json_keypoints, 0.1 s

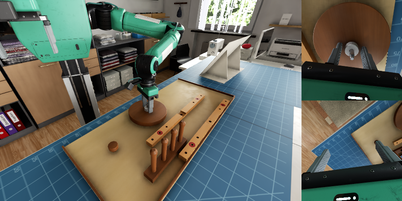R 496 -43 343, 0 0 -100, 0 100 0, 110. L 507 305 51, 0 0 -100, -99 -10 0, 45. Base. Camera 1002 101 440, -76 34 -55, 41 91 0
{"right": {"points": [495.8, -42.8, 463.0, 496.2, -107.7, 342.9, 496.3, 22.3, 343.1]}, "left": {"points": [507.4, 305.1, 170.8, 474.7, 301.6, 50.9, 539.4, 308.3, 50.8]}, "base": [0.0, 0.0, 0.000]}

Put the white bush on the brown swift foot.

{"right": {"points": [495.7, -42.8, 463.1, 496.1, -107.6, 343.0, 496.1, 22.4, 343.3]}, "left": {"points": [507.3, 304.8, 170.8, 474.4, 301.5, 50.8, 539.7, 308.2, 50.7]}}
